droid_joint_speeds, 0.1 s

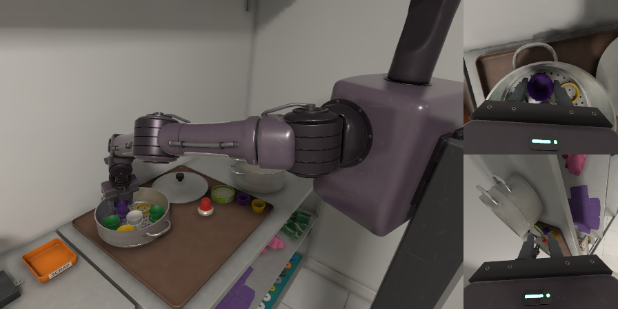R joints -49 33 36 125 -55 6 154, 358 -280 151, 62 58 -53, -71 12 -70, 28. L joints 79 41 -112 44 -43 9 -72, 662 443 55, 34 3 -94, 9 -100 0, 52. Torso joints 847. Base. Camera -195 572 676, 73 -51 -45, -55 -83 6

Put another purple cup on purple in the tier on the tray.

[0.00, 0.00, 0.00, 0.00, 0.00, 0.00, 0.00, 0.75, -0.11, -0.11, -0.01, -0.17, 0.07, 0.05, -0.01, 0.58, 0.000, 0.000, 0.000, 0.00]
